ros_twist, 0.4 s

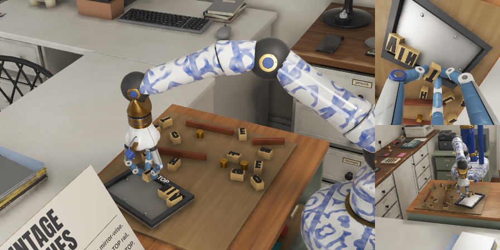R 630 156 67, -1 -1 -100, 97 -26 0, 19, tips 0 -27 146, 10 7 146, -11 7 147. Base. Camera -111 1139 988, 44 -72 -54, -87 -50 -5

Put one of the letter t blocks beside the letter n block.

twist: {linear: {x: -0.005, y: 0.000, z: -0.049}, angular: {x: 0.00, y: 0.00, z: 0.00}}
gripper: {position: 0.004}
thumb: {thumb_x: 0.000, thumb_y: 0.000, thumb_z: 0.000}
index: {index_x: 0.000, index_y: 0.000, index_z: 0.000}
middle: {middle_x: 0.000, middle_y: 0.000, middle_z: 0.000}
cmd_vel: {linear: {x: 0.000, y: 0.000}, angular: {z: 0.000}}
